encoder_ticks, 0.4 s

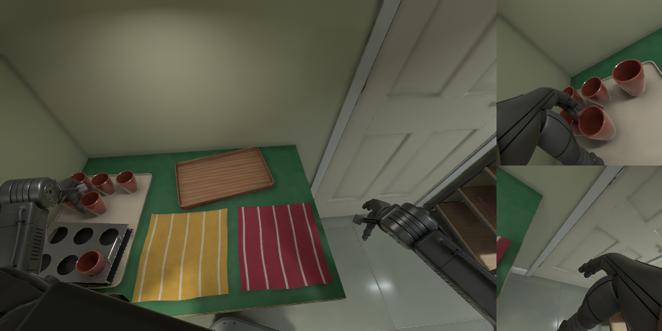R joints 22 51 -44 116 19 -72 60, 480 -239 107, 0 0 -100, 99 -14 0, 81, tips 13 -11 103, 20 89 104, 5 90 105, -9 33 56, -18 33 50. L joints -20 31 43 105 26 -71 19, 333 589 119, 0 0 -100, -71 -71 0, 69, tips 13 2 105, 20 -80 105, 5 -80 105, -9 -34 55, -18 -33 50. Torso joints 819. Base. Head 14 50. Camera 127 20 685, 62 16 -76, 25 -97 0
2295,2629,1544,3363,2270,1232,2730,81,13,-11,103,20,89,104,5,90,105,-9,33,56,-18,33,50,1823,2405,2532,3243,2347,1235,2266,69,13,2,105,20,-80,105,5,-80,105,-9,-34,55,-18,-33,50,819,0,0,2048,2211,2614

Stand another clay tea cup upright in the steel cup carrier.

2294,2630,1544,3365,2269,1232,2731,81,13,-10,103,20,89,104,5,90,105,-9,33,56,-17,33,50,1893,2436,2495,3170,2307,1233,2297,69,13,2,105,20,-80,105,5,-81,105,-9,-34,55,-18,-33,49,819,0,0,2048,2211,2614
